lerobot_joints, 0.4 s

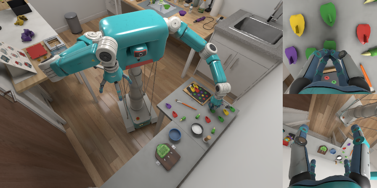R joints 91 61 -49 102 109 -115 -23, 410 -233 438, 0 0 -100, 0 100 0, 126, tips 0 -73 123, 72 0 123, 0 72 123, -72 0 123. L joints 47 50 -50 63 -114 69 -20, 562 427 33, 18 1 -98, 78 -62 13, 2, tips 0 6 123, 7 0 123, 0 -9 124, -9 0 124. Torso joints 559. Base. Camera 815 -267 965, -51 21 -83, 37 93 1
{"right_j1.pos": 90.5, "right_j2.pos": 60.5, "right_j3.pos": -49.0, "right_j4.pos": 101.7, "right_j5.pos": 109.1, "right_j6.pos": -114.5, "right_j7.pos": -23.0, "right_grip.pos": 100, "right_thumb_x.pos": 0.0, "right_thumb_y.pos": -72.6, "right_thumb_z.pos": 123.2, "right_index_x.pos": 72.4, "right_index_y.pos": 0.0, "right_index_z.pos": 123.3, "right_middle_x.pos": 0.0, "right_middle_y.pos": 72.4, "right_middle_z.pos": 123.3, "right_ring_x.pos": -72.4, "right_ring_y.pos": 0.0, "right_ring_z.pos": 123.3, "left_j1.pos": 46.7, "left_j2.pos": 50.4, "left_j3.pos": -50.3, "left_j4.pos": 62.8, "left_j5.pos": -113.8, "left_j6.pos": 68.8, "left_j7.pos": -20.5, "left_grip.pos": 2, "left_thumb_x.pos": 0.0, "left_thumb_y.pos": 6.5, "left_thumb_z.pos": 123.4, "left_index_x.pos": 6.9, "left_index_y.pos": 0.0, "left_index_z.pos": 123.1, "left_middle_x.pos": 0.0, "left_middle_y.pos": -9.1, "left_middle_z.pos": 123.9, "left_ring_x.pos": -9.3, "left_ring_y.pos": 0.0, "left_ring_z.pos": 123.9, "t1.pos": 558.6, "forward.pos": 0.0, "left.pos": 0.0, "turn_left.pos": 0.0}

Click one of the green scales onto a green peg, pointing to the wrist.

{"right_j1.pos": 90.6, "right_j2.pos": 60.5, "right_j3.pos": -49.0, "right_j4.pos": 101.8, "right_j5.pos": 109.1, "right_j6.pos": -114.5, "right_j7.pos": -22.9, "right_grip.pos": 100, "right_thumb_x.pos": 0.0, "right_thumb_y.pos": -72.5, "right_thumb_z.pos": 123.2, "right_index_x.pos": 72.3, "right_index_y.pos": 0.0, "right_index_z.pos": 123.3, "right_middle_x.pos": 0.0, "right_middle_y.pos": 72.3, "right_middle_z.pos": 123.3, "right_ring_x.pos": -72.3, "right_ring_y.pos": 0.0, "right_ring_z.pos": 123.3, "left_j1.pos": 44.0, "left_j2.pos": 59.0, "left_j3.pos": -48.2, "left_j4.pos": 78.1, "left_j5.pos": -112.1, "left_j6.pos": 73.7, "left_j7.pos": -11.7, "left_grip.pos": 0, "left_thumb_x.pos": 0.0, "left_thumb_y.pos": 0.4, "left_thumb_z.pos": 120.3, "left_index_x.pos": -1.5, "left_index_y.pos": 0.0, "left_index_z.pos": 119.0, "left_middle_x.pos": 0.0, "left_middle_y.pos": 1.7, "left_middle_z.pos": 118.6, "left_ring_x.pos": 0.5, "left_ring_y.pos": 0.0, "left_ring_z.pos": 119.0, "t1.pos": 558.7, "forward.pos": 0.1, "left.pos": 0.0, "turn_left.pos": 0.0}
